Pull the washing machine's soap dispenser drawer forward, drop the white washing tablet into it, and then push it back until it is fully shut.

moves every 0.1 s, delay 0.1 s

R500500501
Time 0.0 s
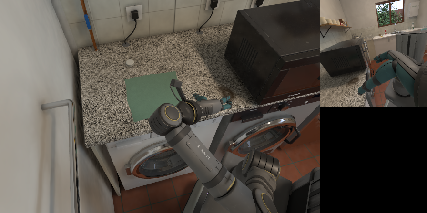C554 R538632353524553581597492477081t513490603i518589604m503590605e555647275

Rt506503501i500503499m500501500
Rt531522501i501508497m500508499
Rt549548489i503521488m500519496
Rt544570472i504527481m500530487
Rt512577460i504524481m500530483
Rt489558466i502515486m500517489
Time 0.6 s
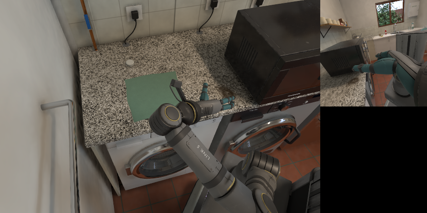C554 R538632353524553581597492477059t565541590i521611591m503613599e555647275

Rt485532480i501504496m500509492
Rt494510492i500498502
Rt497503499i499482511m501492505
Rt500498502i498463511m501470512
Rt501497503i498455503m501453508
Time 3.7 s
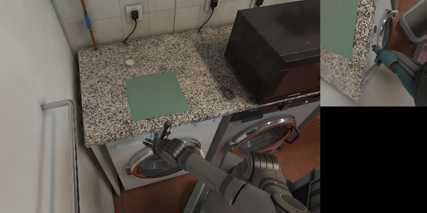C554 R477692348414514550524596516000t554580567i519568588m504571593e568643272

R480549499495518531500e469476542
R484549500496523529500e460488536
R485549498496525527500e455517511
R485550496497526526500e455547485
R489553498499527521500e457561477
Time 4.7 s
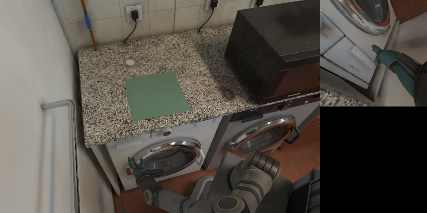C554 R468726348459472587472594517000t554580567i519568588m504571593e543662274

R500507501
hold
hold
hold
hold
hold
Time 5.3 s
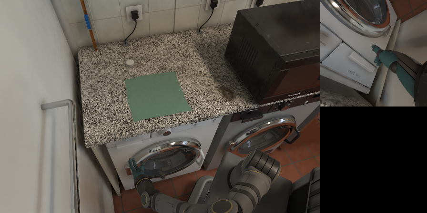C554 R468728348464472589471594518000t554580567i519568588m504571593e542665274

hold
hold
R500499501
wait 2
R499505512
R497510523
R495516537
R493518545
R493516546
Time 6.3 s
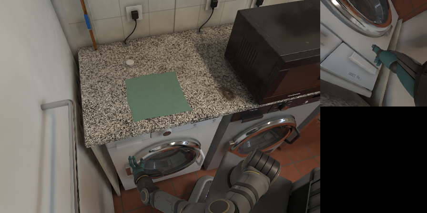C554 R467731355464471589471594519000t554580567i519568588m504571593e538670275

R492511542
R493501532
R495493523
R498487512
R500486502
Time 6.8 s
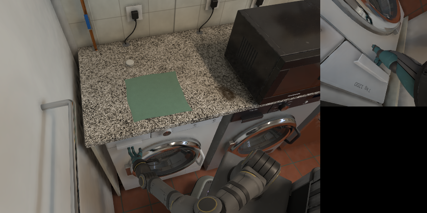C554 R464733369464471589471594518000t554580567i519568588m504571593e534676279

R503488493
R504493485
R507497477
R509499467
R514500451i500496498
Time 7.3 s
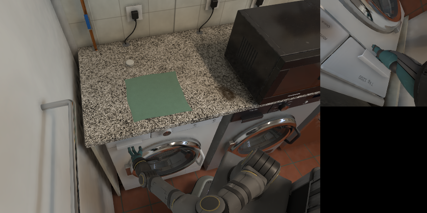C554 R465730365464471589471594519000t554580567i520569589m504571594e537672276

R516499444
R518500437i500497499e529484479
R520500434e532489477
R520500433i499497499e533493477
R519500436
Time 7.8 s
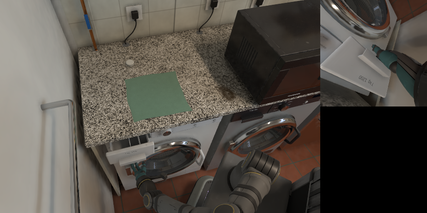C554 R471730342463471588471594518000t554580567i520568588m504571593e547666268

R517501446
R513503459
R508509475
R504514486
R504514485i501500500
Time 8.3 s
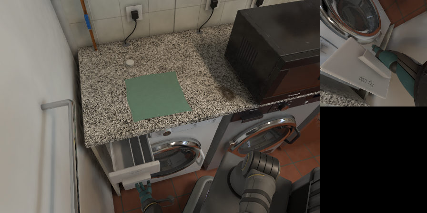C554 R476731324464471589471594519000t554580567i519566588m504571593e553666264

R506511479
R508506474i500501500
R508502474i500502500
R506500481
hold
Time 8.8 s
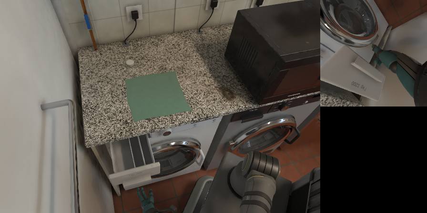C554 R479735316464471589471594518000t554580567i519567588m504571593e555667263

R501500496
hold
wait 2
Ri500500501
Rt506493505i500502506m500501501
Rt510470520i499509514m500504505
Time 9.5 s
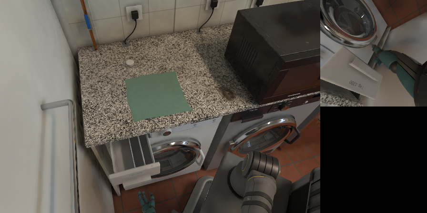C554 R479735314464472589471594518000t554580567i519568588m504571593e556667263

Rt497443534i499516516m500510509
Rt465424533i498518510m500515510
Rt455434520i499511503m499514507
Rt462458506i499505500
Rt481479498m500504501
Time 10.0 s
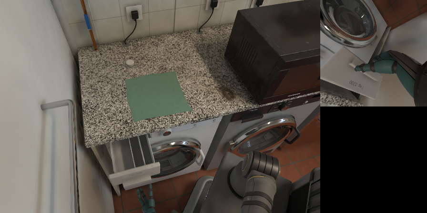C554 R479735314464471589471594518072t529503606i518588604m504587605e556667263

hold
Rt493496499
R500498501t495502500i500495501m500497500
R503491500500500499500t496507502i500495502m500499500
R506481498499501496500t499519504i500488503m500495501e509483502
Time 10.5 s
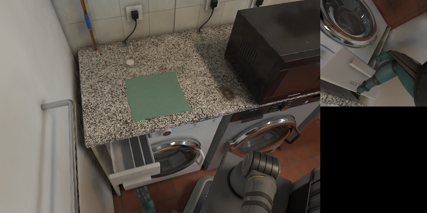C554 R479735314464472589471594518081t514490603i518587605m504588605e556666263

R512465496498501491500t499502501i500499500m500497500e515465507
R517450496497502485500t500511501i500491501m500494500
R521435498495501479500t499493498i500504499m500500499
R524425504494500475500i500504499m500500499
R523420513493497473500m500501500
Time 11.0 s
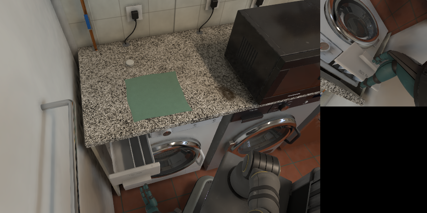C554 R485719312461481590487598515069t513500606i518581606m504584605e563646271

R522419523494495473500
R518423536495492473500
R514429548497489473500
R509439561499487474500
R504448570501484475500
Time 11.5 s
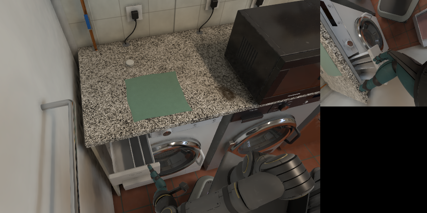C554 R492689323449504586522597508078t512494604i518585605m504584605e574623301

R499458577503482476500
R496467583505480476500
R493476586508478476500
R491482588510477477500e514504543
R489488588513475477500e510504528
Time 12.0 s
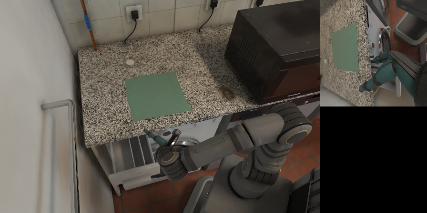C554 R490675352433521571549585521078t512494604i518585605m504584605e581621328

R487492588514474478500
R486496587516474478500
R485498586517474478500
R484499584519474478500
R484501584520474479500
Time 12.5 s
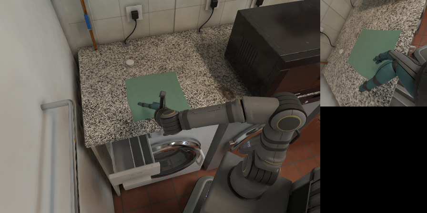C554 R485673385420532551558561554078t512494604i518585605m504584605e580622334

R483505584521474479500
R483508583522475479500
R482510583523476479500
R481510583524477479500
R481510583524477480500
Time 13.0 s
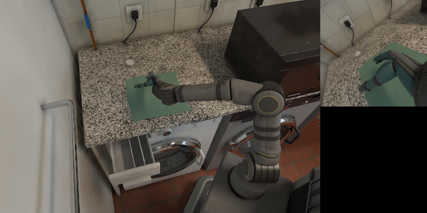C554 R479676416417545533547526584078t512494604i518585605m504584605e577632355

R481509582523479481500
R483508574520482484500
R485507564516487488500
R489504547511492493500
R492502533
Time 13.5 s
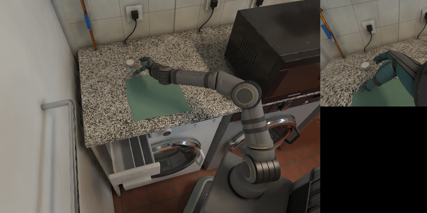C554 R472681445422557526526493596078t512494604i518585605m504584605e569647368

R496499519503498499500
hold
R499498504501500500500
hold
hold
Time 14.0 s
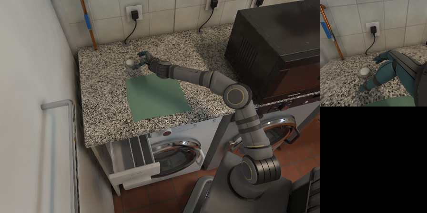C554 R471681452422557526524489597078t512494604i518585605m504584605e567650370

R500499500
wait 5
R500499499
hold
hold
hold
R493505507
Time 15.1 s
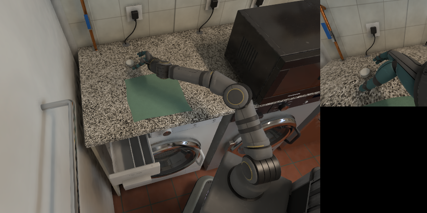C554 R471681451422557526524489596078t512494604i518585605m504584605e567650370

R487511515
R479518523
R476522526
R478523522
R482522516
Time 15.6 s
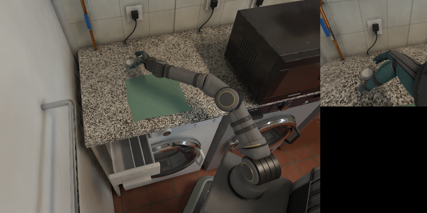C554 R465686458422557526524489597078t512494604i518585605m504584605e557663372

R487520511
R491518507
R494513505
hold
R499503501
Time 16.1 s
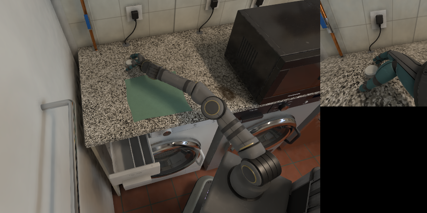C554 R460693462422557526524489596078t512494604i518585605m504584605e550672371

Rt501503500i500497500m500497500
Rt500509500i500491500m500492500
Rt500512500i500488500m500488500
Rt499512500i500488500m500488500
R500499500t499512500i500488500m500488500
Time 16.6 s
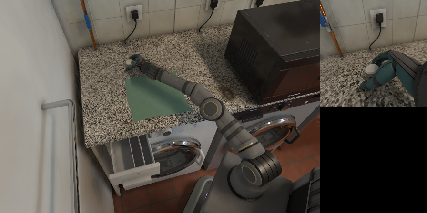C554 R460694462422557526524489596060t513503605i518575605m504576605e550673371

Rt499513500i500488500m500488500
Rt500502500i500499500m500499500
Rt500506499i500497499m500498499
Rt501511498i500494499m500498499
Rt501516498i500490499m500494499
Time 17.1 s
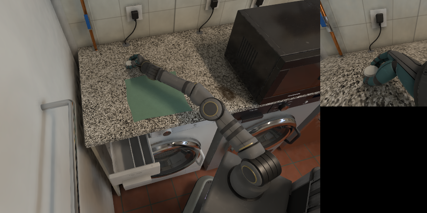C554 R460694462422557526524489596040t513514604i518566605m504566605e550673371

Ri500491499
Rt501514497i500490498m500494499
Rt501514497i500489498m500493499
hold
Rm500494499
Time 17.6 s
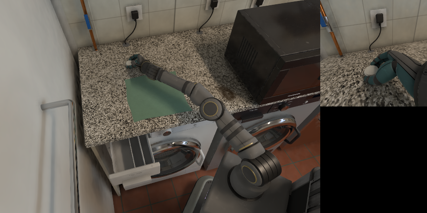C554 R460694462422557526524489596036t513516604i518564605m504564605e550673371

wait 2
R501489496500499500500
R502479490
R502470478500498499500
R502469466499498498500
R501476451499496496500e529451494
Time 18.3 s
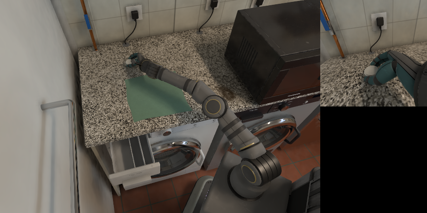C554 R460688458422557525523489597036t513516604i518564605m504564605e554664371

R501485439499495494500e529451489
R501493430499493492500e527454485
R500497426498493491500
R499498425498492490500
R499499425498492490500
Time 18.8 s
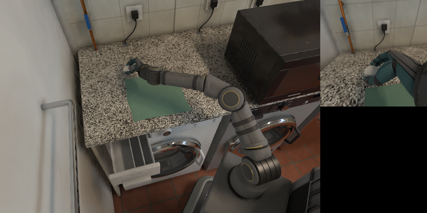C554 R460683434425564519515488598036t513515604i518563605m504564605e564646365

R498499425498491490500
R498499424498491490500
R498499424497491490500
R498499425497491490500e505481479
R498499425497491490500e503484481
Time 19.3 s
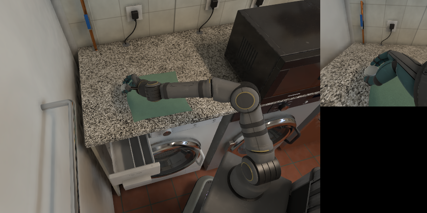C554 R459683404433573509502490599036t513515604i518563605m504564605e567636356

R498499426498491490500e501486481
R498499426498492490500e499488481
R498499426498492490500e497490482
R498499426498492490500
R498499426498491490500
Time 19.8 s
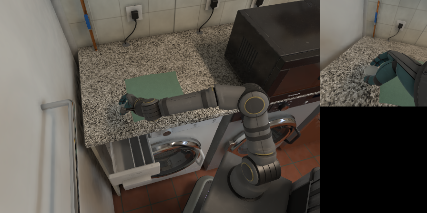C554 R459683375442582500490493599036t513515604i518563605m504564605e567631349

R498500426498491490500
R498504427498491490500
R497514434498492491500
R497527443498493492500
R497541461498495494500
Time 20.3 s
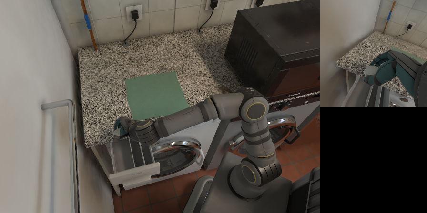C554 R458685347454588492478497598036t513515604i518563605m504564605e561631344

R497551477499496495500
R498557492499497497500t502515497i499490498
R498560500e479519512
R498560505
R499559507
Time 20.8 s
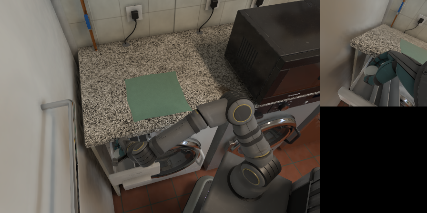C554 R457705339459590489474500596036t513515604i518564605m504564605e553637347

R499553507
R499547507
R498540508
R498535508
R498531509
